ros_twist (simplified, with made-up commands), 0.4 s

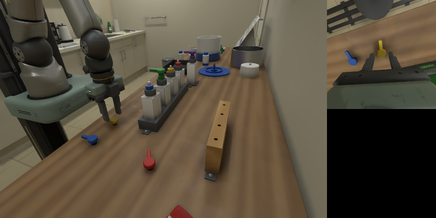R 365 -33 44, 0 0 -100, 22 98 0, 42. Base. Camera 730 -422 330, -35 80 -49, 93 37 -7

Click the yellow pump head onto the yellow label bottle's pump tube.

twist: {linear: {x: 0.000, y: 0.001, z: -0.065}, angular: {x: 0.01, y: -0.02, z: 0.00}}
gripper: {position: 0.035}
cmd_vel: {linear: {x: 0.000, y: 0.000}, angular: {z: 0.000}}
